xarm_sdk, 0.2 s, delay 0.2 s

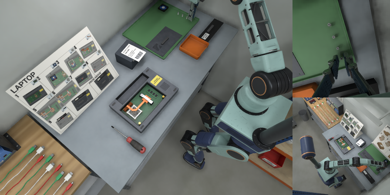R 558 -401 40, -1 0 -100, -5 -100 0, 17. Base. Camera 179 574 884, 27 -36 -89, -79 -61 0
arm.set_servo_cartesian([557.6, -401.4, 40.4, 179.9, 0.3, -2.8])
arm.set_gripper_position(108)
base.move(0.0, 0.0, 0.0)

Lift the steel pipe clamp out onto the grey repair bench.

arm.set_servo_cartesian([548.1, -351.8, 82.0, 179.9, 0.3, -2.8])
arm.set_gripper_position(164)
base.move(-0.1, 0.2, 0.0)
